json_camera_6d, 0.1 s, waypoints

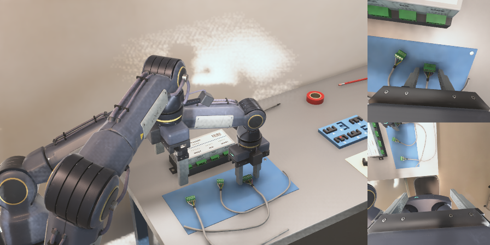R -28 89 1123, 4 81 58, 44 51 -74, 110. L 188 159 1513, 4 81 58, 88 -30 36, 48. Camera 1892, -5 -81 -58
{"right": {"position": [-0.028, 0.089, 1.123], "rotation": [0.895, -0.291, 0.339, 0.445, 0.506, -0.739], "gripper": 0.110}, "left": {"position": [0.188, 0.159, 1.513], "rotation": [-0.471, -0.497, 0.729, 0.881, -0.304, 0.362], "gripper": 0.048}}

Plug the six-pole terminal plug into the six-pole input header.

{"right": {"position": [-0.029, 0.089, 1.123], "rotation": [0.895, -0.292, 0.338, 0.445, 0.506, -0.739], "gripper": 0.110}, "left": {"position": [0.188, 0.163, 1.517], "rotation": [-0.461, -0.500, 0.733, 0.886, -0.301, 0.353], "gripper": 0.048}}
